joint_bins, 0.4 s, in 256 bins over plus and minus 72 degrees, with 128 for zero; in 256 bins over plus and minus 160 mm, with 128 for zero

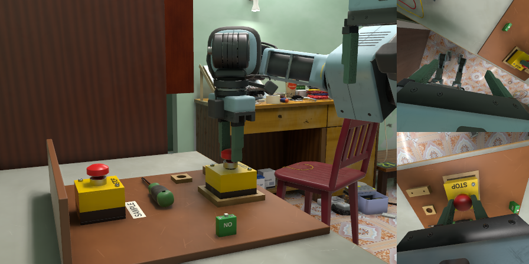R joints 8 96 36 130 101 -94 -124, 367 -390 106, 0 0 -100, 21 98 0, 38. L joints 149 1 -74 93 117 -103 99, 359 -69 275, 0 0 -100, 0 -100 0, 110. Torso joints 296. Base. Camera 936 244 312, -60 -78 -19, -79 61 -1

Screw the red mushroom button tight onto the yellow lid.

122 127 134 128 127 127 213 82 128 128 128 128 128 128 128 255 129 128 128 128
